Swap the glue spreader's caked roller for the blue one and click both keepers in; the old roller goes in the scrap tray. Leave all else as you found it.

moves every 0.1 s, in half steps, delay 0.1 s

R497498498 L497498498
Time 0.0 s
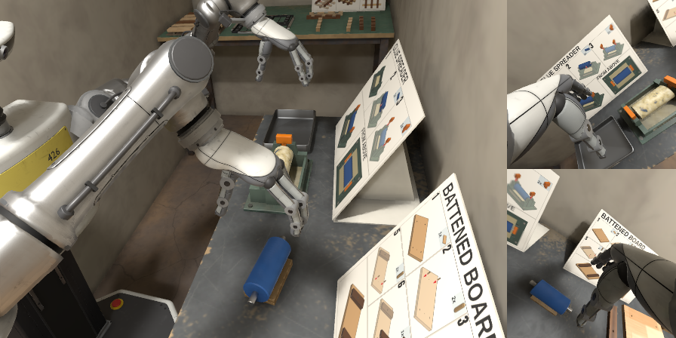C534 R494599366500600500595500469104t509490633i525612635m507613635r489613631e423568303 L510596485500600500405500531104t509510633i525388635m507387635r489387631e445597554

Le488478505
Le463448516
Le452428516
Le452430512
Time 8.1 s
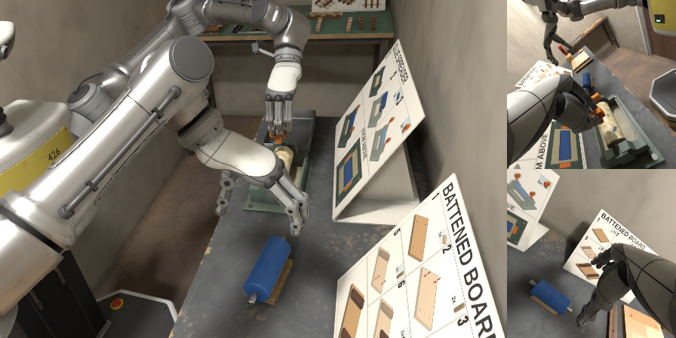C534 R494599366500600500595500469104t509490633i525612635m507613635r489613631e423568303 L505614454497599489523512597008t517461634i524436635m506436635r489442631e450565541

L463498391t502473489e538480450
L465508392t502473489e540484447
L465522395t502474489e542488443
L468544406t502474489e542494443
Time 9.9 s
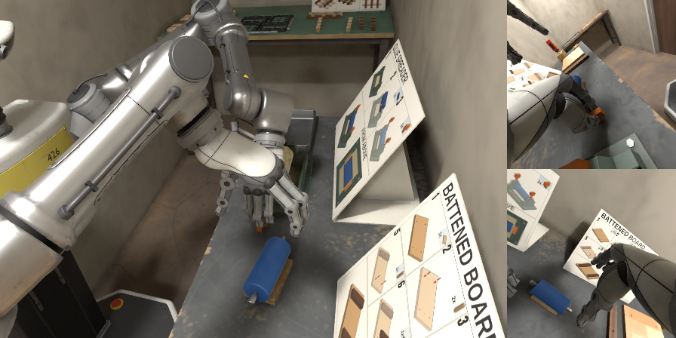C534 R494599366500600500595500469104t509490633i525612635m507613635r489613631e423568303 L491642412497599488523512597008t517461634i524437635m506436635r489442631e470564517

Lt500501500i500499500m500499500r500499500
hold
Lt500500499i500499500m500499500r500498500
Lt500501500i500499500m500499500r500498500
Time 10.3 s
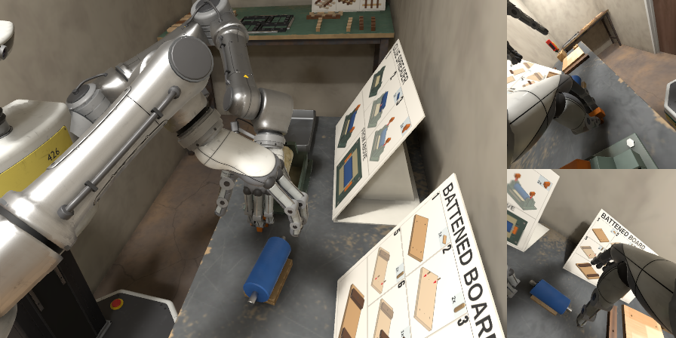C534 R494599366500600500595500469104t509490633i525612635m507613635r489613631e423568303 L491642411497599488523512597012t516463634i524435636m506435636r489441631e470564517

L497492501t499505500i500495500m500495500r500494500
L497476501t498510500i500492500m500492500r500488500
L500448504r500488500
L503418511t499505500r500491500e481480512
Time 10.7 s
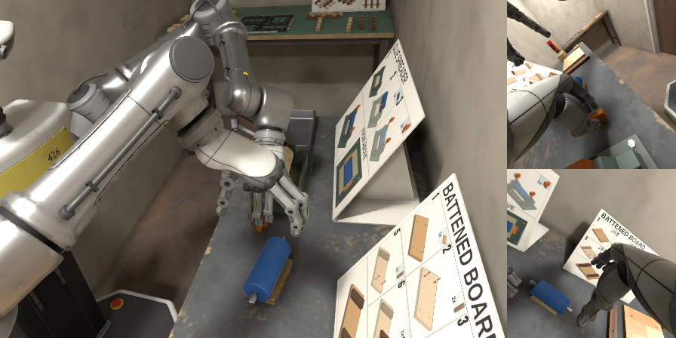C534 R494599366500600500595500469104t509490633i525612635m507613635r489613631e423568303 L491639412497599488523512597025t515470634i524428636m507428636r489432631e469564517

L512406528e474478522
L523410552e472488533
L534426570e473500540
L538448579501498503500e476508537
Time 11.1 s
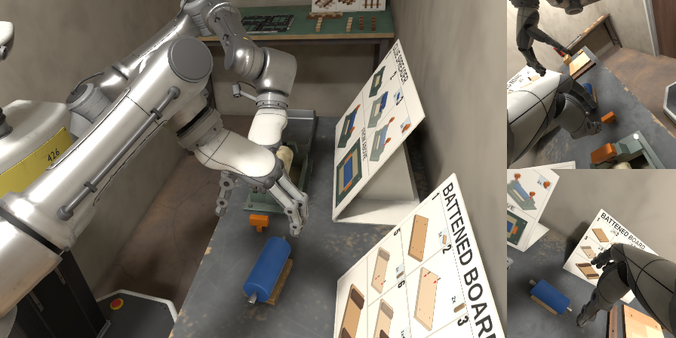C534 R494599366500600500595500469104t509490633i525612635m507613635r489613631e423568303 L495621420498599488523512597030t515473634i524426636m507426636r489426631e463560523

L531484563e488514525
L518524538e500516512
L505548515
L501550503
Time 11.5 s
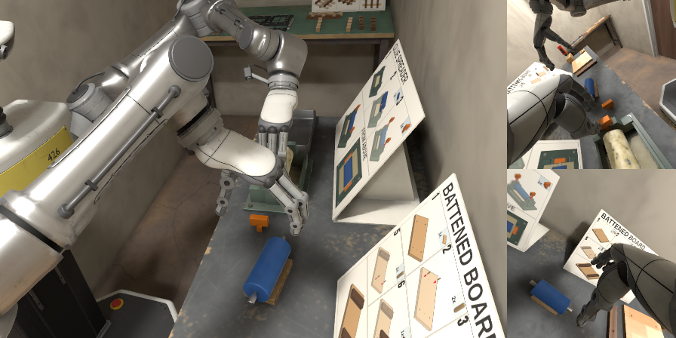C534 R494599366500600500595500469104t509490633i525612635m507613635r489613631e423568303 L501620431497599488522513597030t515473634i524426636m507426636r489426631e459562530

L498536499
hold
hold
hold
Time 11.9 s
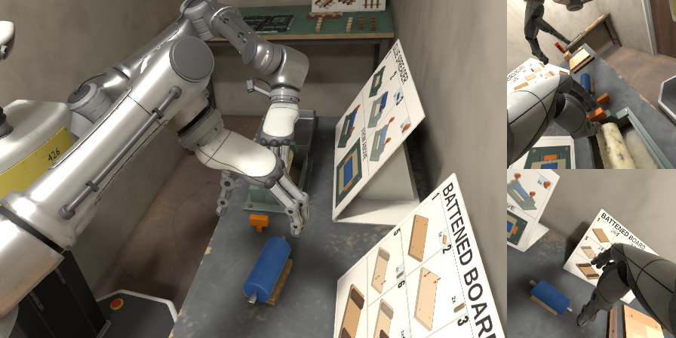C534 R494599366500600500595500469104t509490633i525612635m507613635r489613631e423568303 L501627431497599488522512597030t515473634i524426636m507426636r489426631e461565530

Rt500503501i500497501m500497500r500497500 Lt501496500i500505500m500505500r500503500
Rt501507501i500493501m500493500r500493500 Lt501494500i500507500m500506500r500505500
Rt502510500i500490500m500490500r500490500 Li500507499m500506499r500505500
Rt502510500i500490499m500489500r500489500 Lt501495500i500507499m500506499r500505500
